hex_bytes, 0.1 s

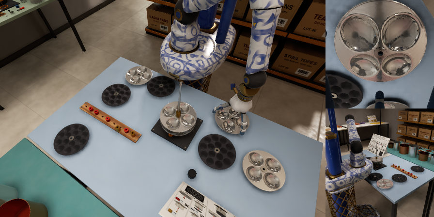R 317 696 440, 0 100 0, 94 0 -33, 142, tips 0 -90 142, 79 45 141, -79 46 141. Base. Camera 1515, -2 82 58, 100 3 0

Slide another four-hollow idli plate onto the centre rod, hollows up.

8047F885E7F87FE7E80008008148027ED7ED7FD82A7F07FD800800800
